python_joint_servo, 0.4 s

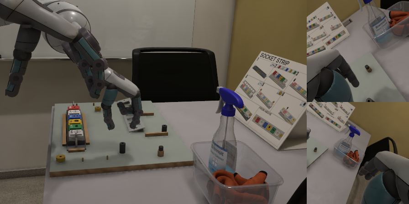R joints 110 70 -40 128 -104 98 -131, 613 -324 314, 0 0 -100, 100 0 0, 119, tips 21 -14 152, 30 130 154, 6 130 155. L joints 140 29 -106 106 62 -71 85, 791 -19 114, 0 0 -100, -100 1 0, 26, tips 21 -25 154, 22 -89 155, 8 -54 93. Torso joints 274. Base. Camera 638 -946 487, 24 92 -31, 97 -24 5
right.servo_j([1.913, 1.230, -0.693, 2.240, -1.807, 1.715, -2.279])
right.gripper.move(0.119)
right.move_thumb(0.021, -0.014, 0.152)
right.move_index(0.030, 0.130, 0.154)
right.move_middle(0.006, 0.130, 0.155)
left.servo_j([2.445, 0.500, -1.854, 1.848, 1.074, -1.235, 1.475])
left.gripper.move(0.026)
left.move_thumb(0.021, -0.025, 0.154)
left.move_index(0.022, -0.089, 0.155)
left.move_middle(0.008, -0.054, 0.093)
torso.move(0.274)
base.move(0.000, 0.000, 0.000)

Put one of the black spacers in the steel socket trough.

right.servo_j([1.913, 1.230, -0.693, 2.239, -1.806, 1.714, -2.279])
left.servo_j([2.441, 0.497, -1.853, 1.843, 1.064, -1.231, 1.479])
left.gripper.move(0.020)
left.move_thumb(0.021, -0.030, 0.153)
left.move_index(0.022, -0.085, 0.155)
left.move_middle(0.008, -0.055, 0.093)
